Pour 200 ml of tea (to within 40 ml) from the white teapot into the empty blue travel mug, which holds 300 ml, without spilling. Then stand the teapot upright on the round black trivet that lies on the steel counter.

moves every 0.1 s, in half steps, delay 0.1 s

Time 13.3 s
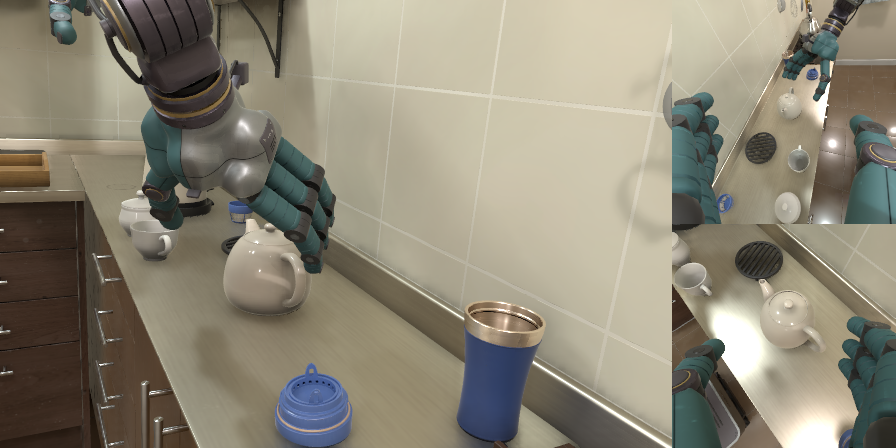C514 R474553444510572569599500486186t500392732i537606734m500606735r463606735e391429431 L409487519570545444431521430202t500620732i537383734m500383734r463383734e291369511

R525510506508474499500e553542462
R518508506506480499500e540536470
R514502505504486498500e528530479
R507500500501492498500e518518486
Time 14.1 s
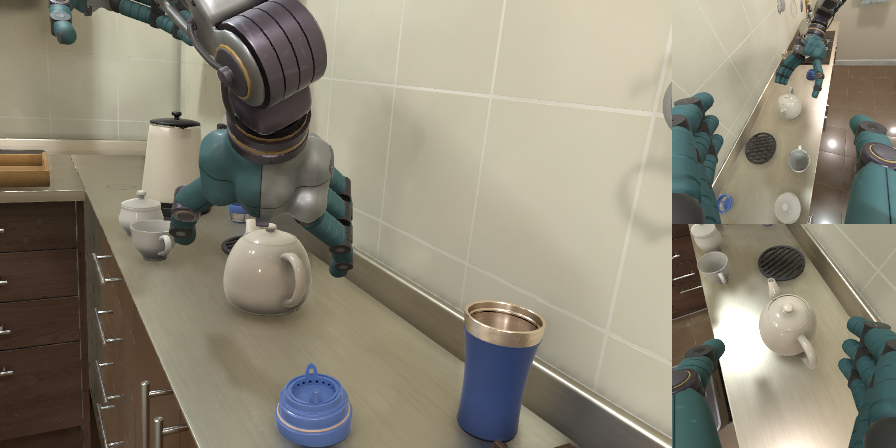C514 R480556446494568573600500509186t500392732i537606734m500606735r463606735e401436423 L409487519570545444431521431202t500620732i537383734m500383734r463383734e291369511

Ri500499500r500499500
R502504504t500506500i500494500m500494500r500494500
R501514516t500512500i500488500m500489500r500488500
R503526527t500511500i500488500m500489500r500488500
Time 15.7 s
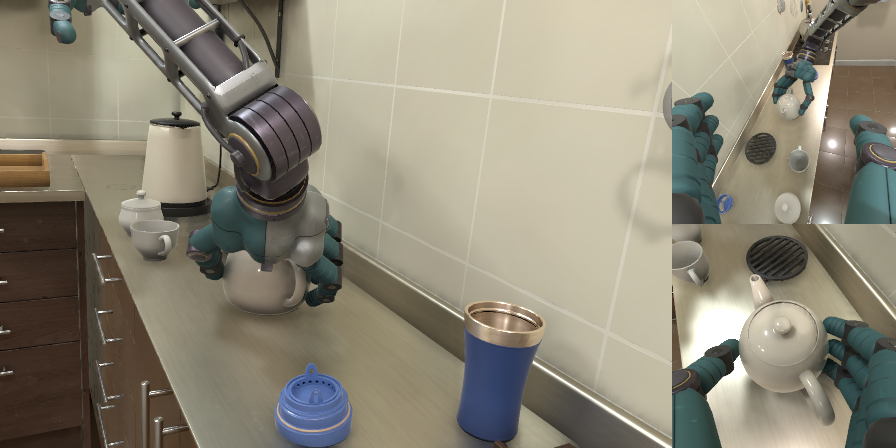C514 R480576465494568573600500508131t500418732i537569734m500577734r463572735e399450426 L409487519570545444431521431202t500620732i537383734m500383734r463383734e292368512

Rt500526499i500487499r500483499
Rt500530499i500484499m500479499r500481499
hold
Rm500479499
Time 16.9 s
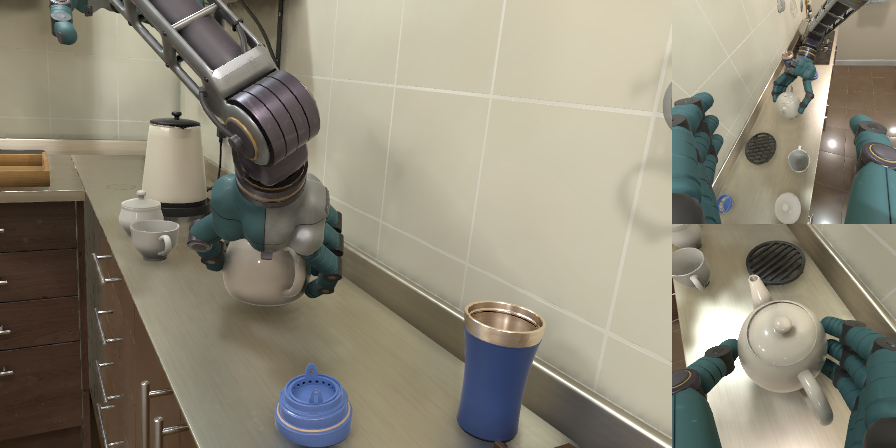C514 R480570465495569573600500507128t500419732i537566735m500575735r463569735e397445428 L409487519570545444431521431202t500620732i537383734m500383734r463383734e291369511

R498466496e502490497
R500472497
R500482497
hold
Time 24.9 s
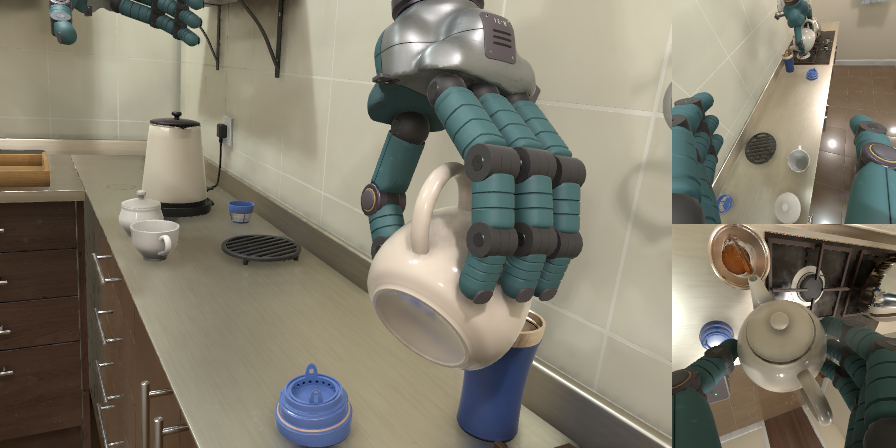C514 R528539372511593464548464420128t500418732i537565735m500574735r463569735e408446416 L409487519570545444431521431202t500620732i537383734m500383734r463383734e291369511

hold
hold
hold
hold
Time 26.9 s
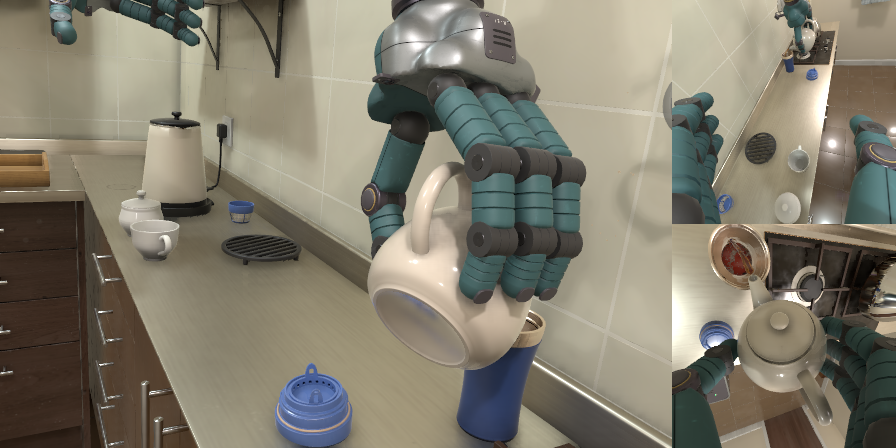C514 R528539372511593464548464420128t500418732i537565735m500574735r463569735e408446416 L409487519570545444431521431202t500620732i537383734m500383734r463383734e291369511

hold
hold
hold
hold
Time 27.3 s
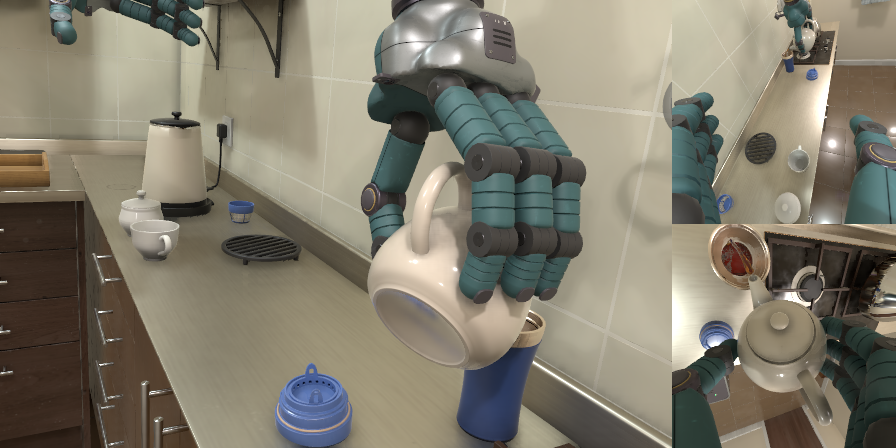C514 R528539372511593464548464420128t500418732i537565735m500574735r463569735e408446416 L409487519570545444431521431202t500620732i537383734m500383734r463383734e291369511

hold
hold
hold
hold
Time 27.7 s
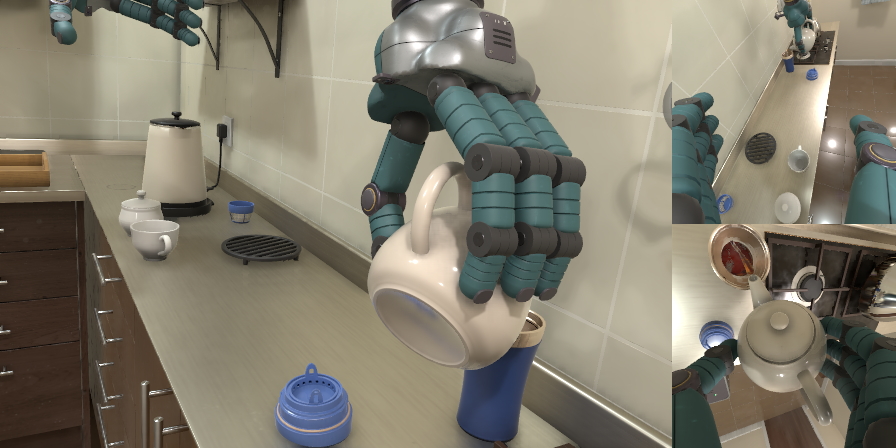C514 R528539372511593464548464420128t500418732i537565735m500574735r463569735e408446416 L409487519570545444431521431202t500620732i537383734m500383734r463383734e291369511

hold
hold
hold
hold
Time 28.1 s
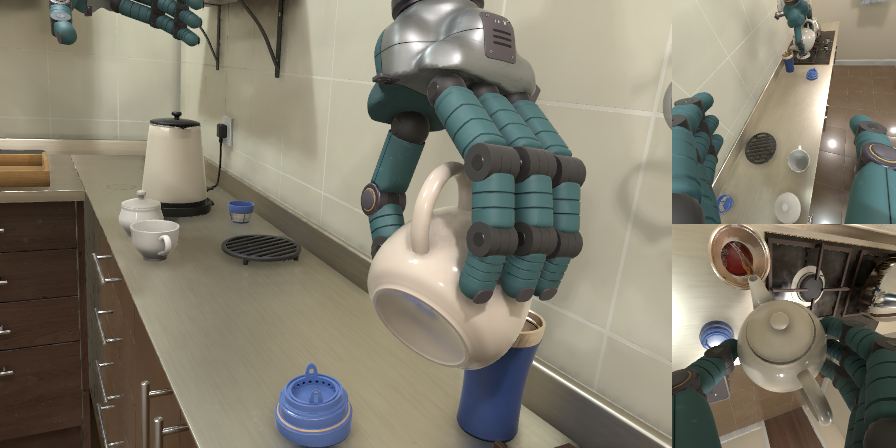C514 R528539372511593464548464420128t500418732i537565735m500574735r463569735e408446416 L409487519570545444431521431202t500620732i537383734m500383734r463383734e291369511

hold
hold
hold
hold
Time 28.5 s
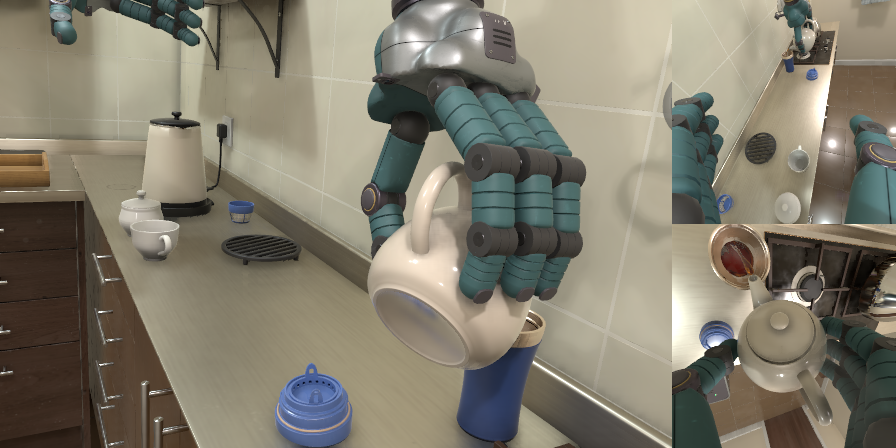C514 R528539372511593464548464420128t500418732i537565735m500574735r463569735e408446416 L409487519570545444431521431202t500620732i537383734m500383734r463383734e291369511

hold
hold
hold
hold
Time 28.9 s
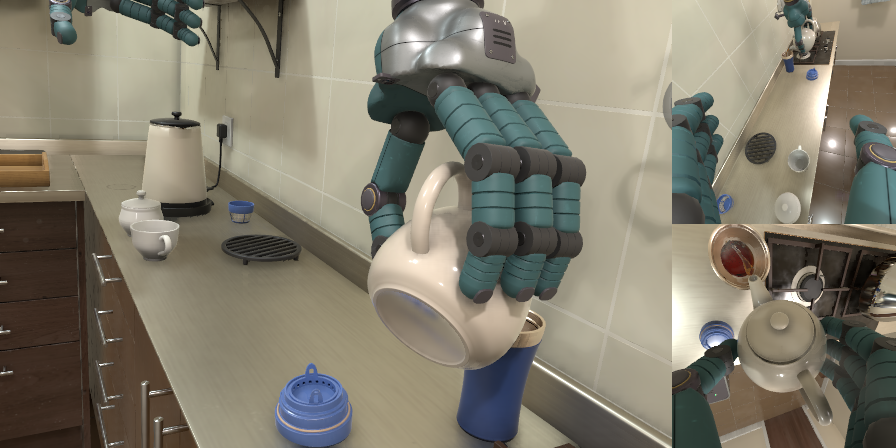C514 R528539372511593464548464420128t500418732i537565735m500574735r463569735e408446416 L409487519570545444431521431202t500620732i537383734m500383734r463383734e291369511

hold
hold
hold
hold
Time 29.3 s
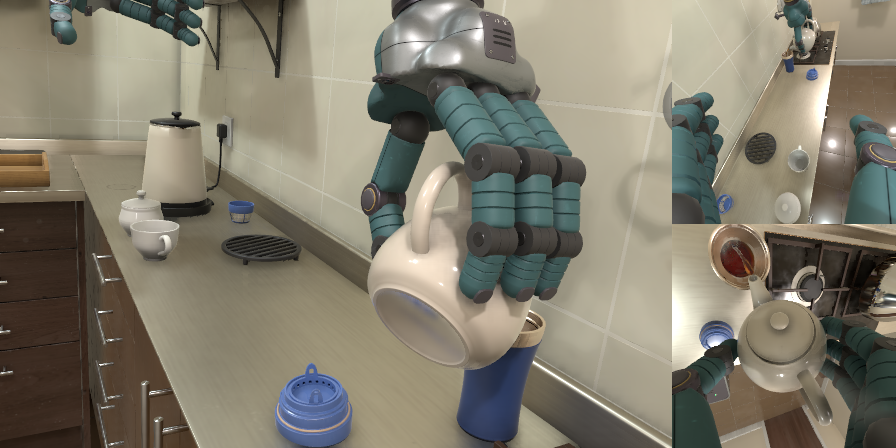C514 R528539372511593464548464420128t500418732i537565735m500574735r463569735e408446416 L409487519570545444431521431202t500620732i537383734m500383734r463383734e291369511

hold
hold
hold
hold
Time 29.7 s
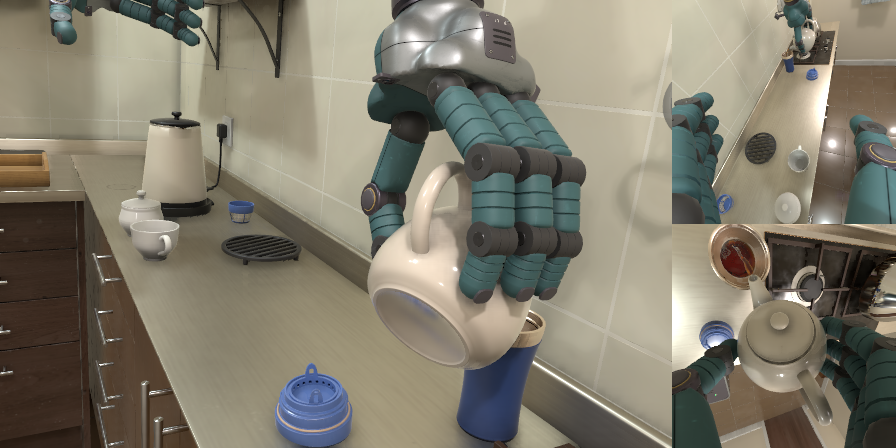C514 R528539372511593464548464420128t500418732i537565735m500574735r463569735e408446416 L409487519570545444431521431202t500620732i537383734m500383734r463383734e291369511

hold
hold
hold
hold
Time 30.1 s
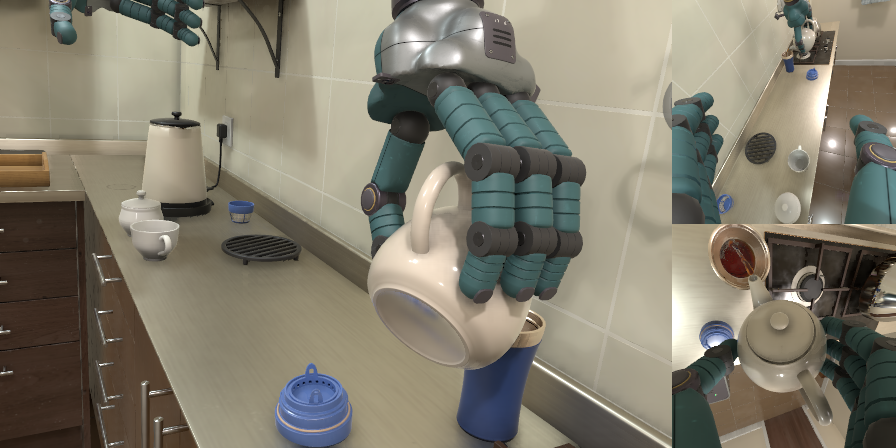C514 R528539372511593464548464420128t500418732i537565735m500574735r463569735e408446416 L409487519570545444431521431202t500620732i537383734m500383734r463383734e291369511

hold
hold
hold
hold
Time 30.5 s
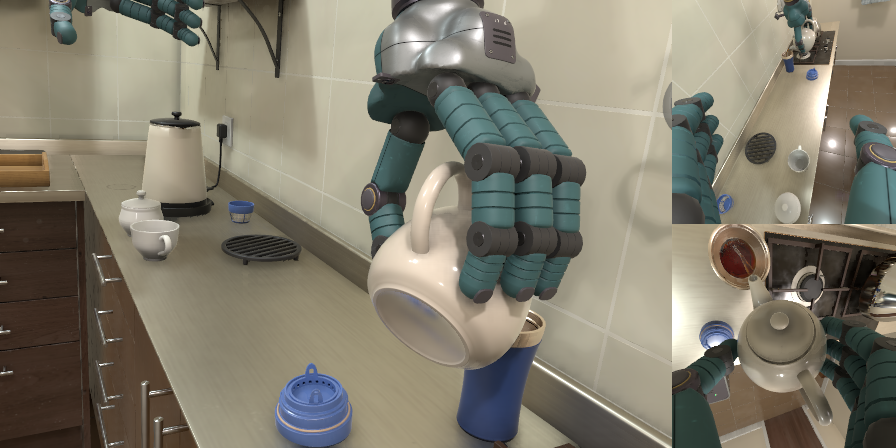C514 R528539372511593464548464420128t500418732i537565735m500574735r463569735e408446416 L409487519570545444431521431202t500620732i537383734m500383734r463383734e291369511

hold
R497492498501500498500
R495496496506500495500
R492500494513500490500
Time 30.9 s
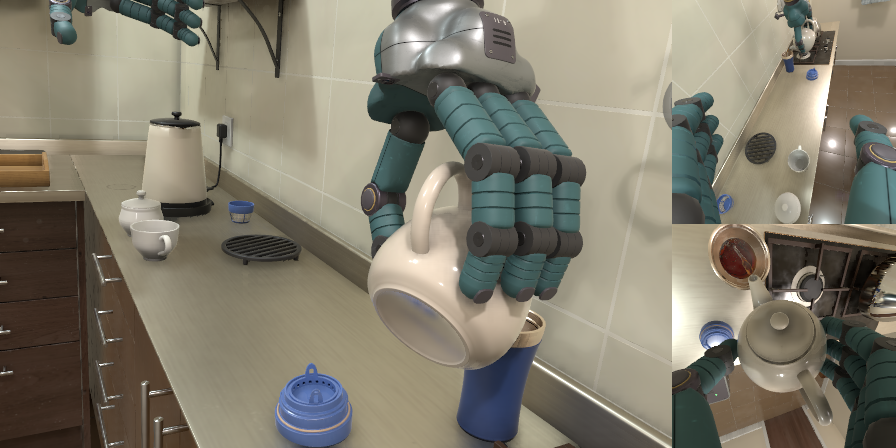C514 R528539372511593464548464420128t500418732i537565735m500574735r463569735e408446416 L409487519570545444431521431202t500620732i537383734m500383734r463383734e291369511

R490502493516500485500
R489502492517500483500e482484521
R490504493517500483500e485486517
R492504491517502483500e487476510
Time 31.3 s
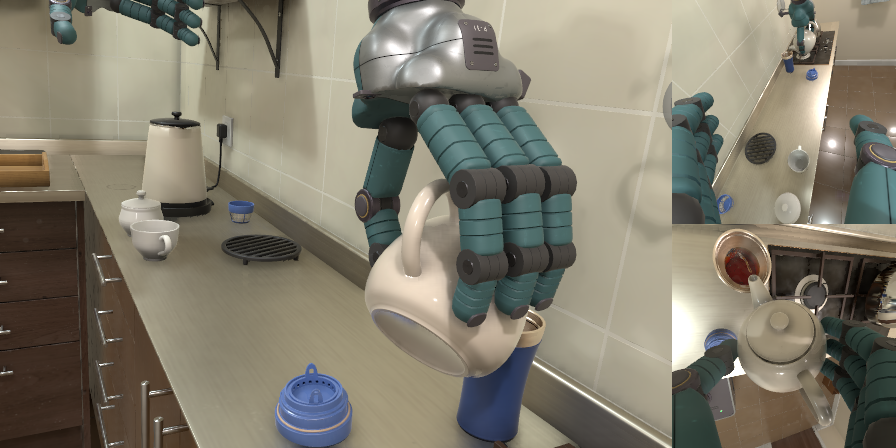C514 R528541371521595476545469416128t500418732i537565735m500574735r463569735e403441421 L409487519570545444431521431202t500620732i537383734m500383734r463383734e291369511

R492504494517502483500e491472506
R492502494517500483500e494470501
R494498495517500483500e498468496
R495494494516502485500e499464492
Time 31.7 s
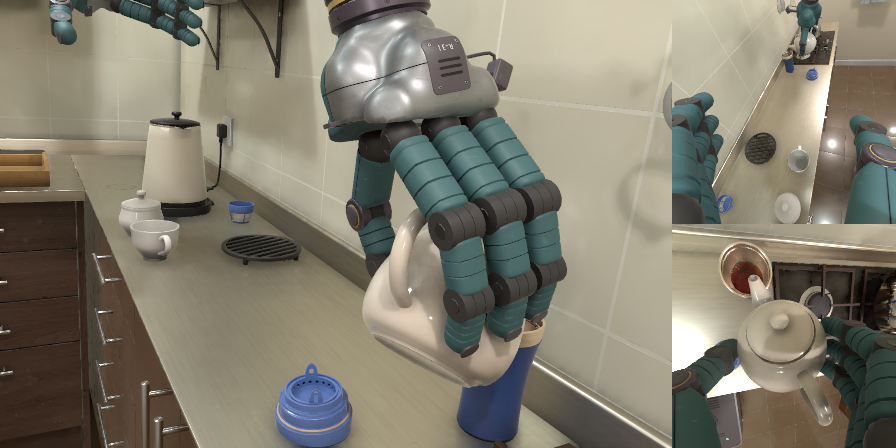C514 R527544371533594489541475412128t500418732i537565735m500574735r463569735e400433423 L409487519570545444431521431202t500620732i537383734m500383734r463383734e291369511

R495492496516502485500
R496488499518500486500
R496484499515500486500
R497484498513502490500
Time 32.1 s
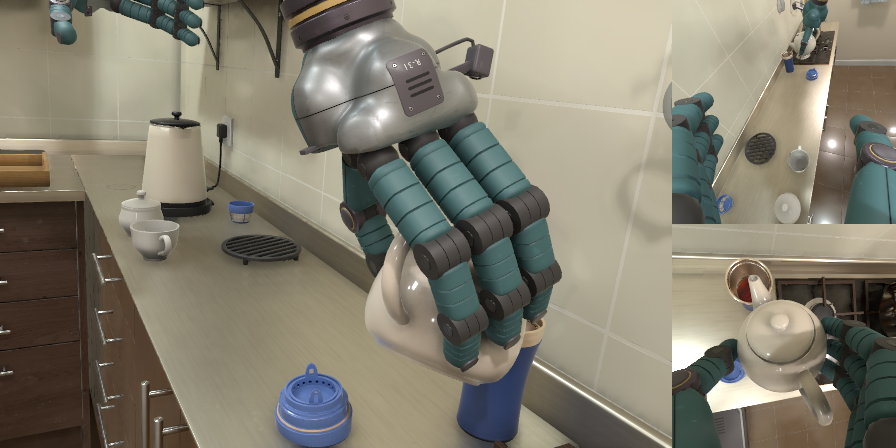C514 R527544370546589503538483409128t500418732i537565735m500574735r463569735e399421420 L409487519570545444431521431202t500620732i537383734m500383734r463383734e291369511

R498486499509502494500
R497490498
hold
R497492498499500502500
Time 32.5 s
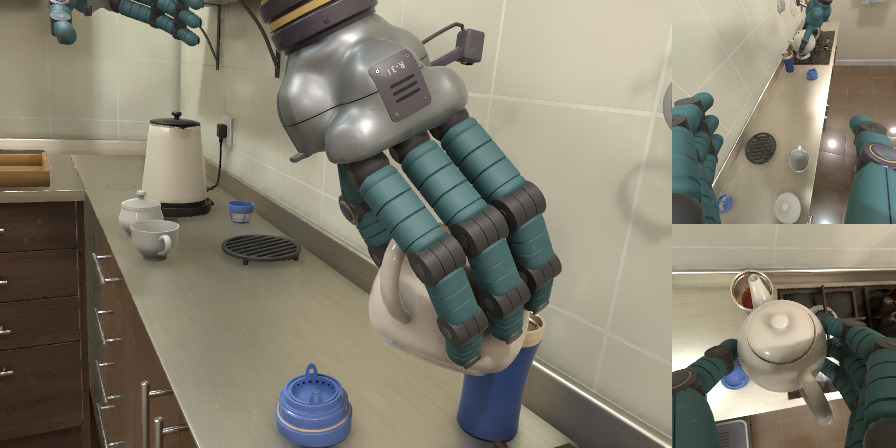C514 R527543371550586507537486408128t500418732i537565735m500574735r463569735e400419419 L409487519570545444431521431202t500620732i537383734m500383734r463383734e291369511

hold
hold
hold
hold
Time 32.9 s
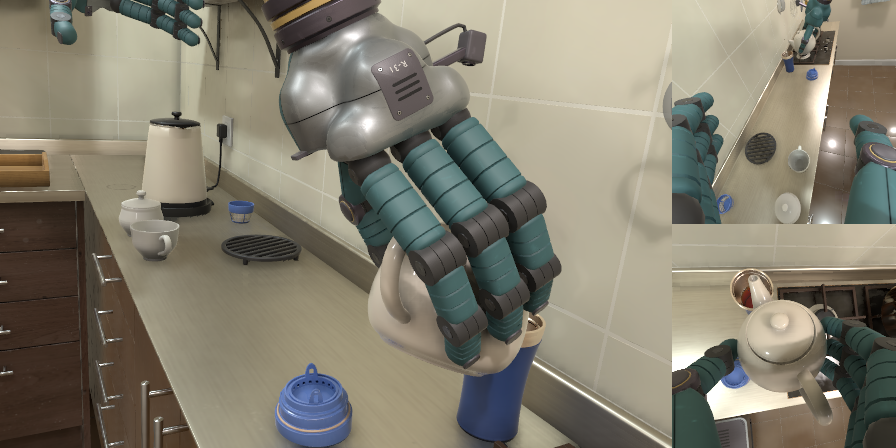C514 R527543371549587506537486408128t500418732i537565735m500574735r463569735e400419419 L409487519570545444431521431202t500620732i537383734m500383734r463383734e291369511

R497494500
hold
hold
hold
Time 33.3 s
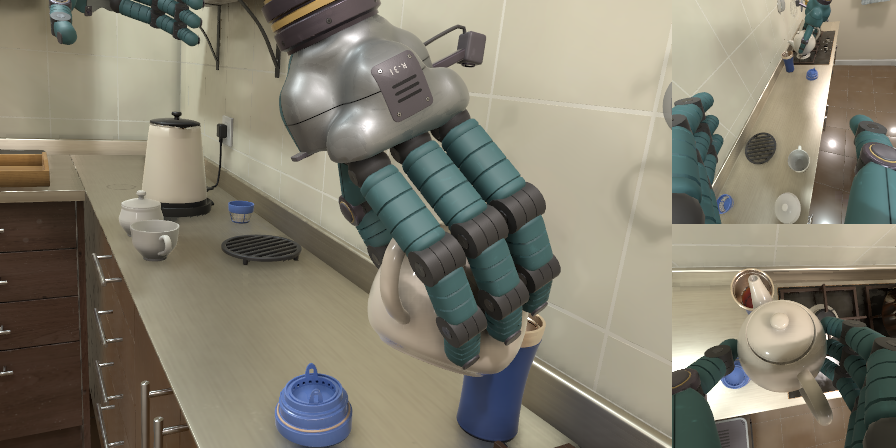C514 R527543371549587506537486408128t500418732i537565735m500574735r463569735e400420419 L409487519570545444431521431202t500620732i537383734m500383734r463383734e291369511

hold
hold
R497492498501500498500
hold
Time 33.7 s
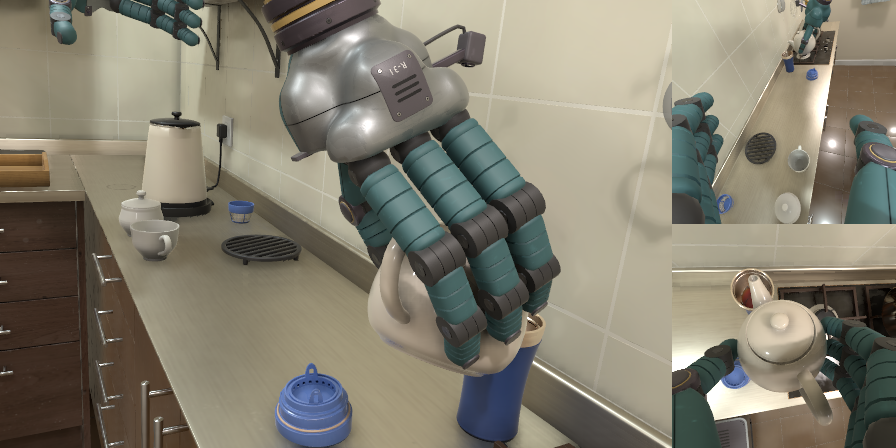C514 R527543371549587506537486408128t500418732i537565735m500574735r463569735e400420419 L409487519570545444431521431202t500620732i537383734m500383734r463383734e291369511

hold
hold
hold
hold
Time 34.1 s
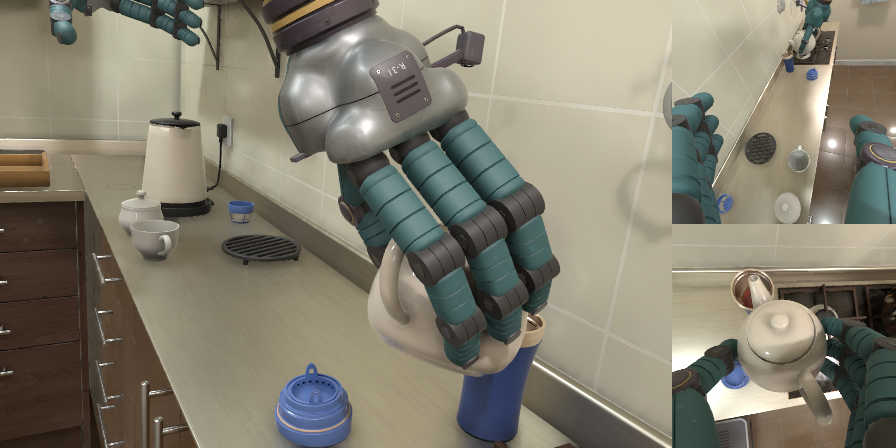C514 R527543371549587506537486408128t500418732i537565735m500574735r463569735e400419419 L409487519570545444431521431202t500620732i537383734m500383734r463383734e291369511

hold
hold
hold
hold
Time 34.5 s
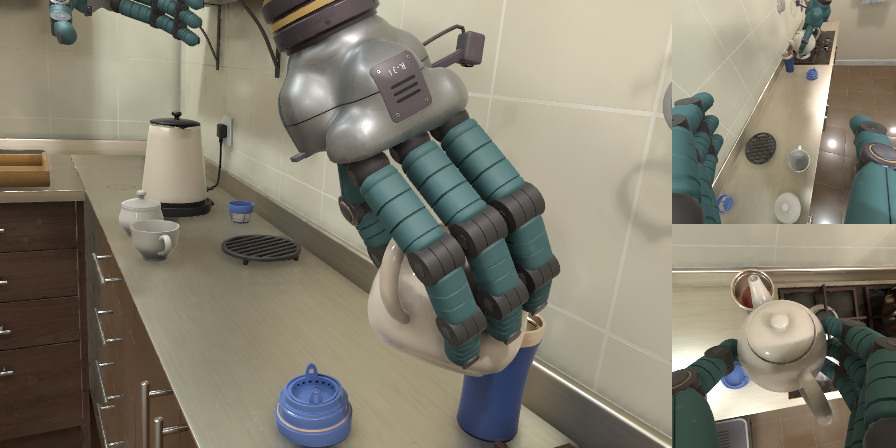C514 R527543371549587506537486408128t500418732i537565735m500574735r463569735e400419419 L409487519570545444431521431202t500620732i537383734m500383734r463383734e291369511

R489492502504496498500
R480492507506494495500e499500502
R471492523509492492500
R465494544509490492500
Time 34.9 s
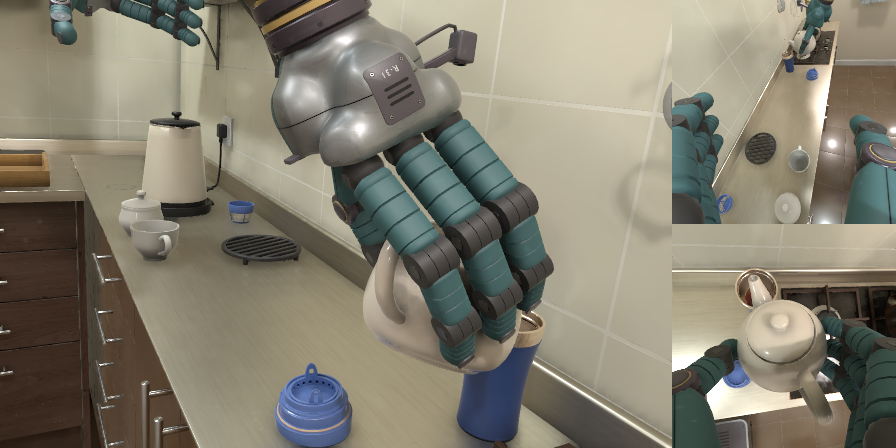C514 R526543372551586510539487409128t500418732i537565735m500574735r463569735e399419419 L409487519570545444431521431202t500620732i537383734m500383734r463383734e291369511

R462496564510488493500e476496522
R460500577509488494500
R458502584511490496500
R459500589512490494500e465500531
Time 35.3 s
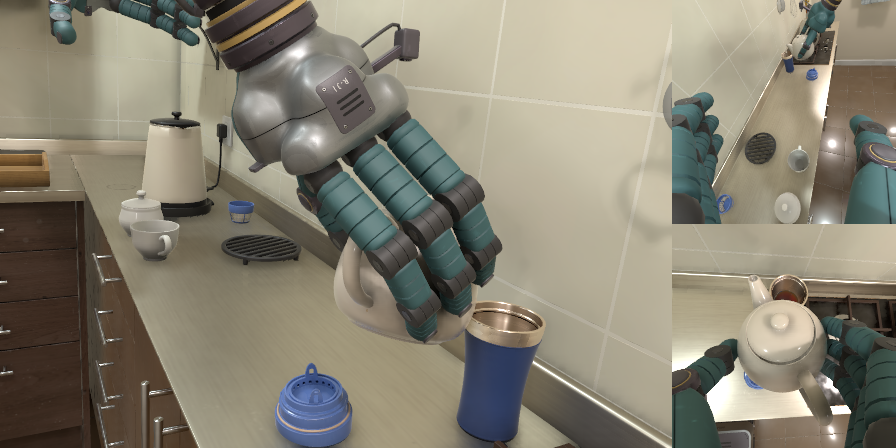C514 R518543386555581520546490412128t500418732i537565735m500574735r463569735e393417425 L409487519570545444431521431202t500620732i537383734m500383734r463383734e291369511

R461500590511490496500e465512534
R459502592510490497500
R462500591510490497500
R462500591511490496500e468510526
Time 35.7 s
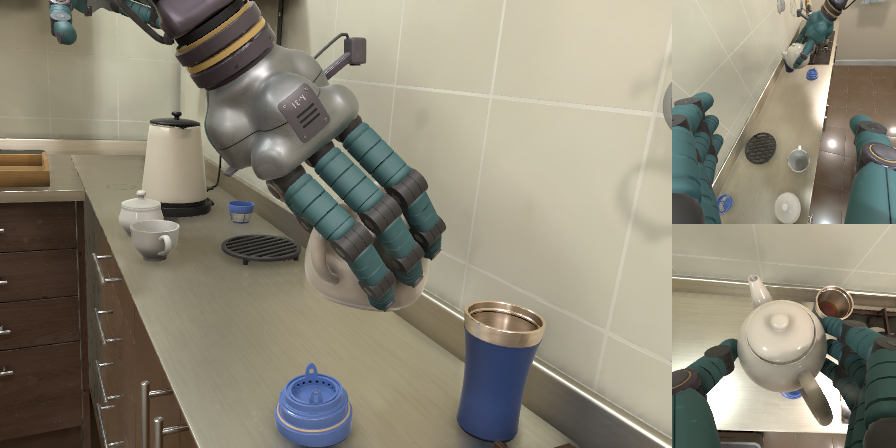C514 R509545409557576530552495415128t500418732i537565734m500574735r463569735e381417434 L409487519570545444431521431202t500620732i537383734m500383734r463383734e291369511

R465500591508490496500
R462504591508490496500
R464502593510490497500e468514523
R462502591508490499500e464516525
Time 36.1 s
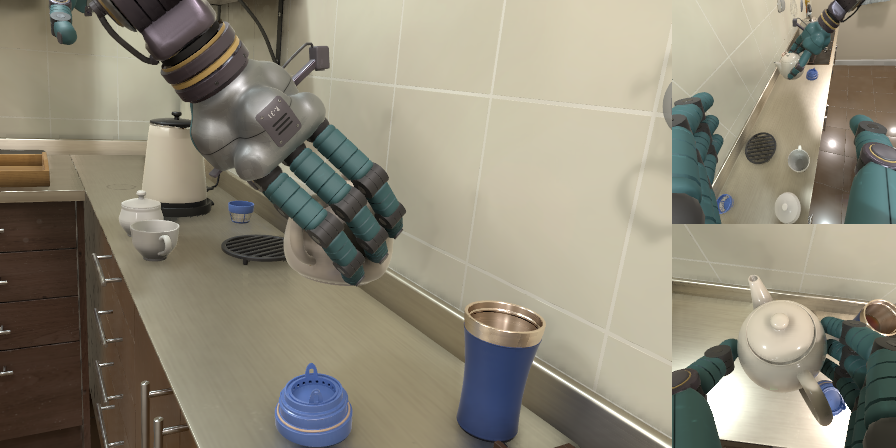C514 R502547428557573538557497418128t500418732i537565734m500574735r463569735e374418440 L409487519570545444431521431202t500620732i537383734m500383734r463383734e291369511

R465502591507490498500e466516522
R465502591507490498500e467514521
R465502591507490498500
R467502592506490499500
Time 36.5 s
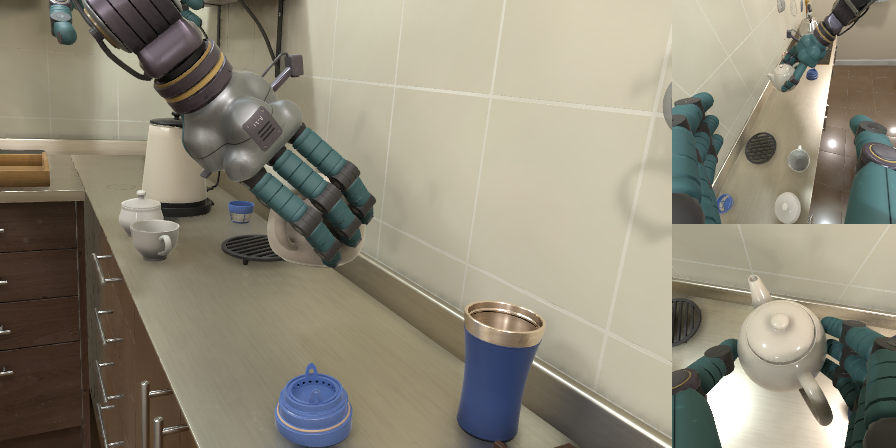C514 R495549449556570545563500422128t500418732i537565734m500574735r463569735e365421445 L409487519570545444431521431202t500620732i537383734m500383734r463383734e291369511

R465504594504490501500
R467504592503490500500e467516518
R465502594501490498500
R467504592501492498500
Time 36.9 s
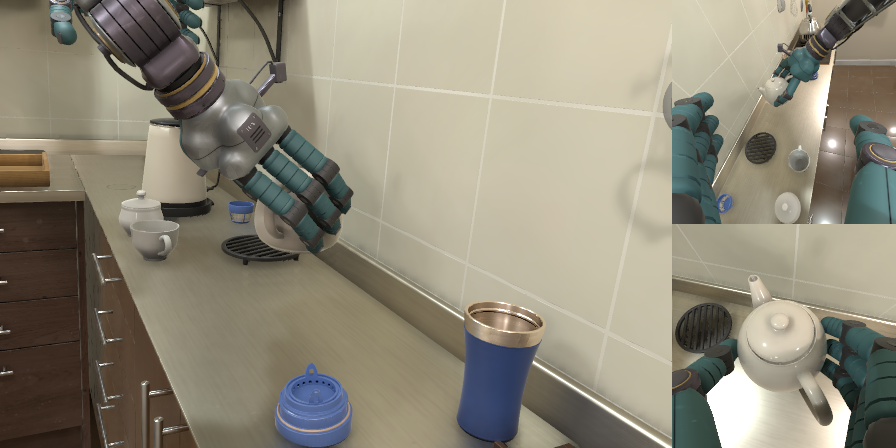C514 R487552473552569550569501427128t500418732i537565734m500574735r463569735e355424450 L409487519570545444431521431202t500620732i537383734m500383734r463383734e291369511

R467504592503492500500
R466506589502492501500e479518512
R468506591501492498500e478524513
R468510591501490498500e484526511
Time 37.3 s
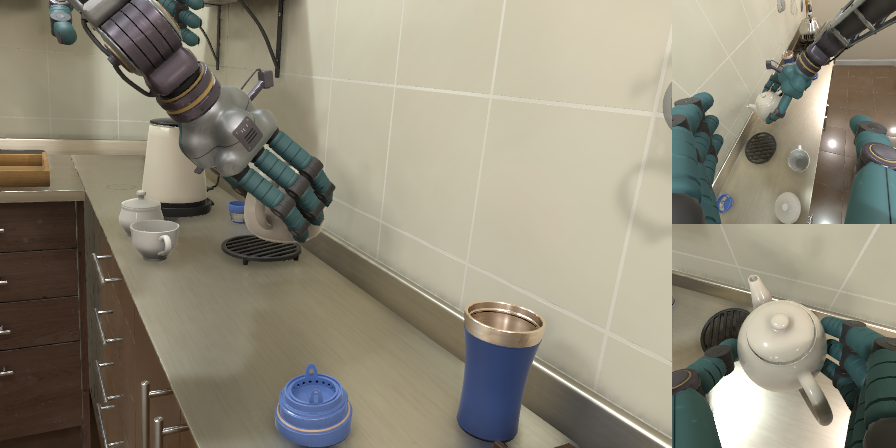C514 R480554495549569553573501431128t500418732i537565734m500574735r463569735e348426453 L409487519570545444431521431202t500620732i537383734m500383734r463383734e291369511

R467512592503490500500
R469514589503492500500
R471516580
R475518568501496498500
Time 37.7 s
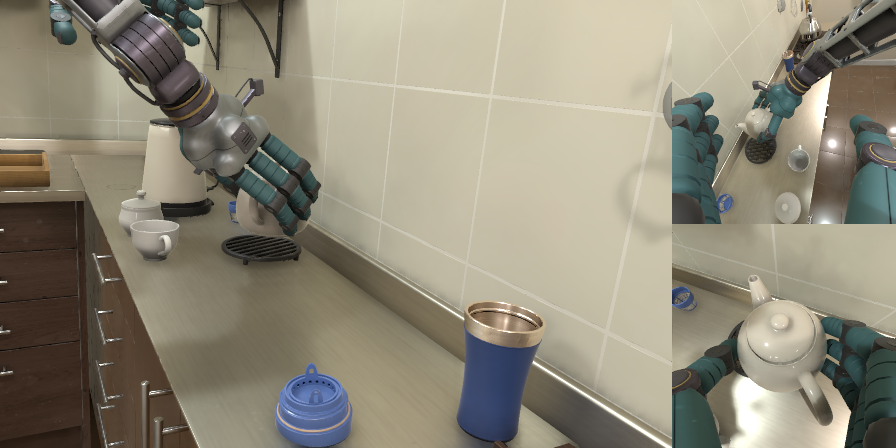C514 R473559516546569556577501436128t500418732i537565734m500574735r463569735e346431455 L409487519570545444431521430202t500620732i537383734m500383734r463383734e291369511

R478518553
R485520537
R491522518
R495520504
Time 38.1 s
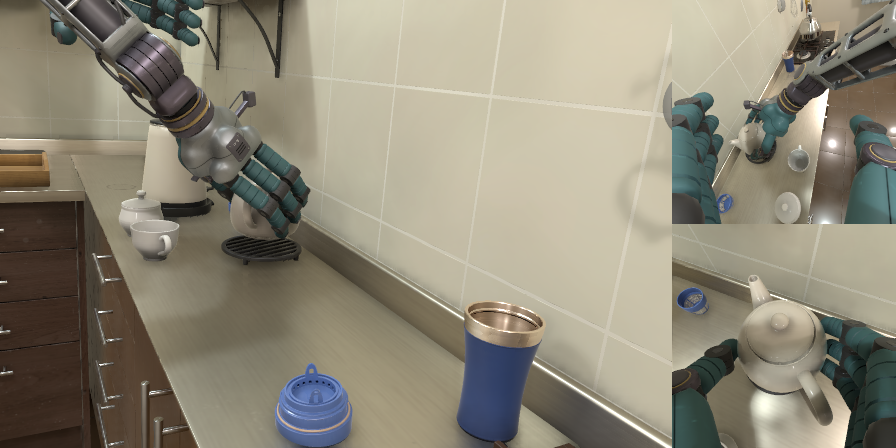C514 R469566528545569556577501437128t500418732i537565734m500574735r463569735e345436456 L409487519570545444431521431202t500620732i537383734m500383734r463383734e291369511

R499516494
R500510493e502534504
R499504494e502520501
R496502495e506510499
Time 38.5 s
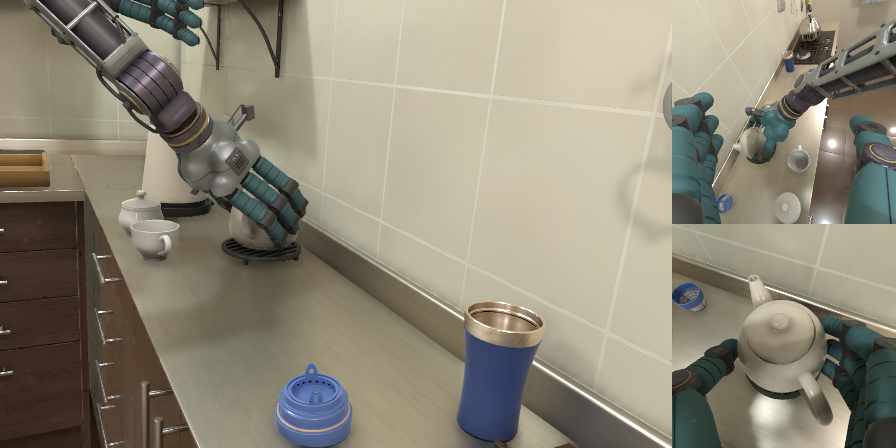C514 R469570528545569557577501437128t500418732i537565734m500574735r463569735e345440456 L409487519570545444431521431202t500620732i537383734m500383734r463383734e291369511

hold
hold
hold
R500498497t500517500i500493499m500490499r500491499
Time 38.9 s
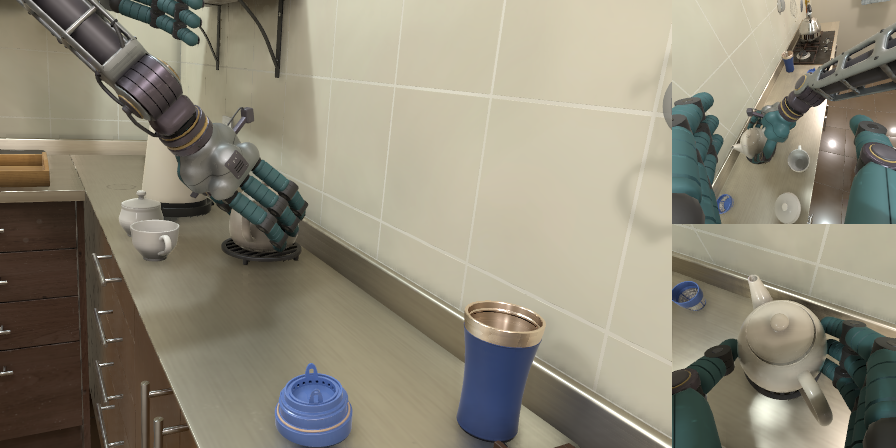C514 R468571528545568557578501437128t500418732i537565734m500574735r463569735e345441456 L409487519570545444431521431202t500620732i537383734m500383734r463383734e291369511

R500496497t500501500i500500501m500500501r500500501
Rt500499500i500501500m500501500r500501500
R500494497t500498500i500501500m500501500r500501500
R500492497t500498500i500502500m500502500r500502500
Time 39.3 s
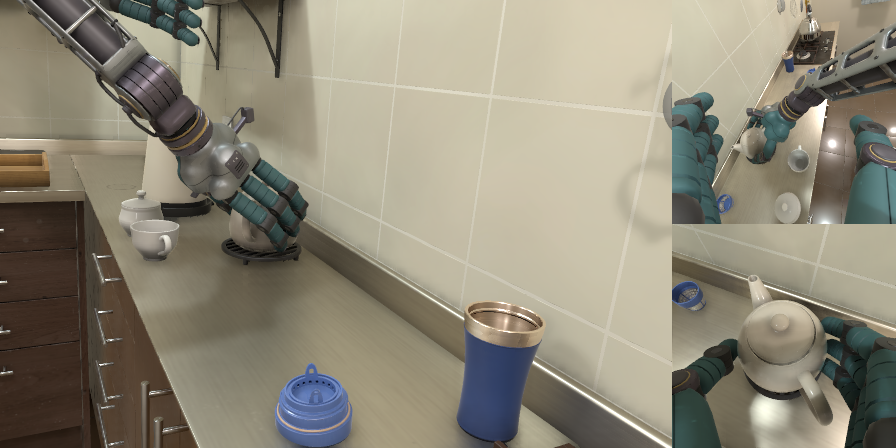C514 R469571528545568557578501437131t500416732i537567735m500576735r463571735e345441456 L409487519570545444431521431202t500620732i537383734m500383734r463383734e291369511

R498492496t500498500i500503500m500503500r500502500
R493488490t500493500i500512500m500508500r500513500
R487480483t500489500i500520500m500513500r500517500
R484470478t500486500i500522500m500516500r500519500
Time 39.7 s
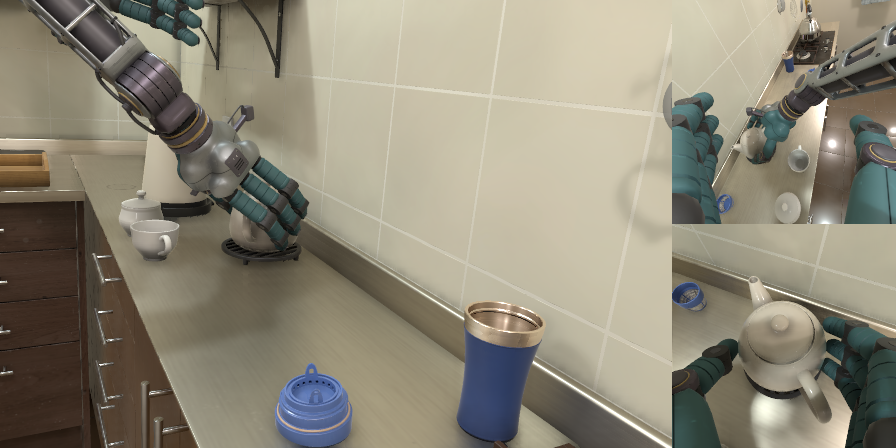C514 R468570528545568557578501437138t500413732i537571735m500580735r463575735e344440456 L409487519570545444431521431202t500620732i537383734m500383734r463383734e291369511

R479462472t500492500m500510499
R472450467t500498500r500506499
R470442460t500501500
R465432457
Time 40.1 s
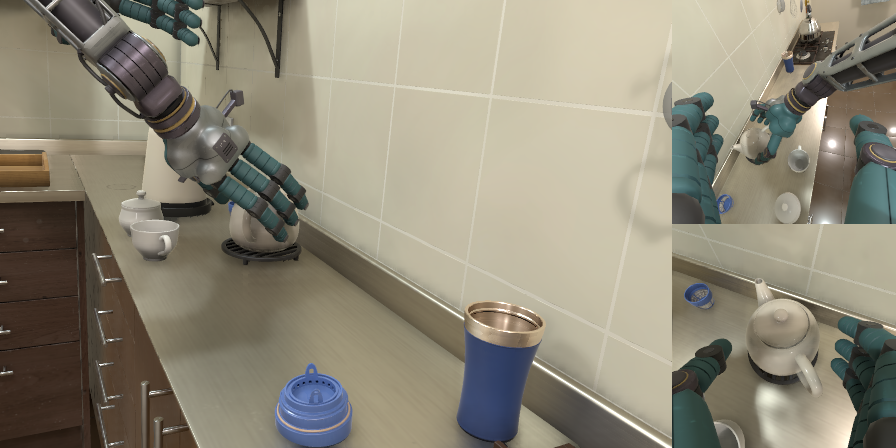C514 R464562522546568557577501437163t500403732i537593735m500594734r463593735e338433457 L409487519570545444431521431202t500620732i537383734m500383734r463383734e291369511

R463426453e464436491
R463424453e465434487
R466426455e470432483
R471434461
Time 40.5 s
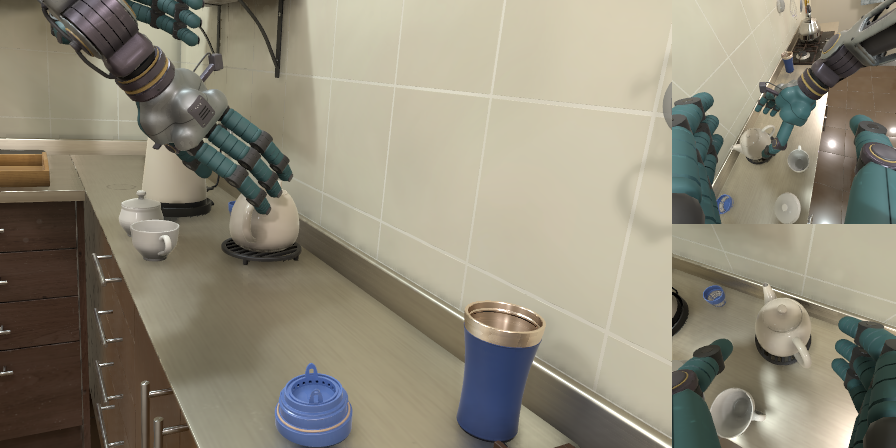C514 R456547512546568557577501437162t500404732i537593735m500594734r463594734e329419455 L409487519570545444431521431202t500620732i537383734m500383734r463383734e292369511

R475444469
R480456473
R485464479
R492478487
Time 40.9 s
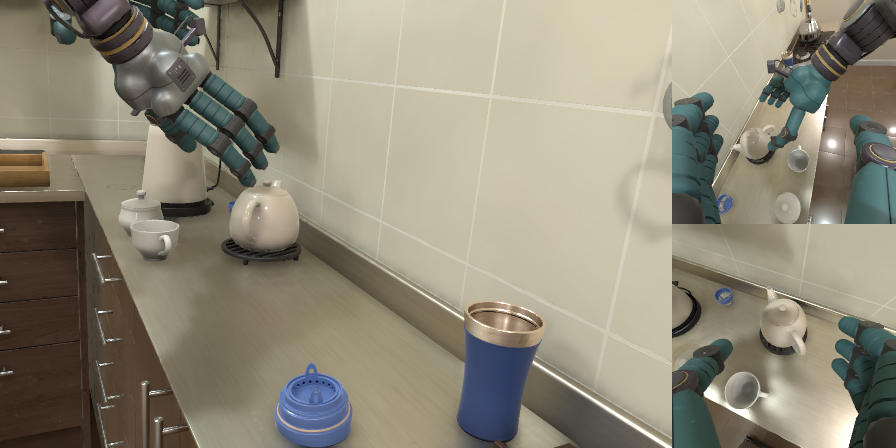C514 R450535506546568557577501437162t500404732i537593735m500594734r463594734e323407452 L409487519570545444431521431202t500620732i537383734m500383734r463383734e292369511

hold
hold
hold
hold
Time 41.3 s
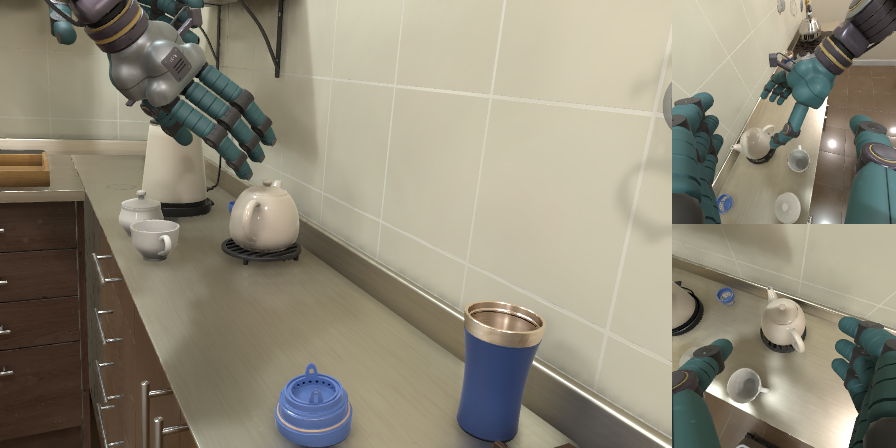C514 R450533504545568557578501437162t500404732i537593735m500594734r463594734e322405450 L409487519570545444431521431202t500620732i537383734m500383734r463383734e291369511

hold
hold
R499494494
hold
